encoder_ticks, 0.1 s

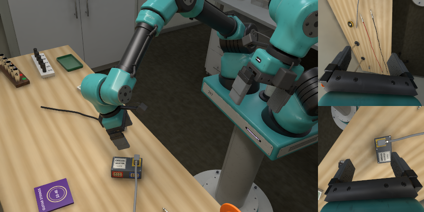R joints -22 59 76 0 67 54, 643 23 134, -34 18 -92, 47 88 0, 94. L joints -10 -3 118 -28 53 -84, 466 336 443, 32 0 -95, -92 26 -31, 94. Camera 922 701 836, -40 -68 -62, -89 46 7
1796,2716,2912,2043,2815,2660,94,1933,2009,3388,1730,2652,1097,94

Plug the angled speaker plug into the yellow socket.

1803,2643,2985,2041,2817,2655,94,1932,2009,3389,1729,2652,1098,94
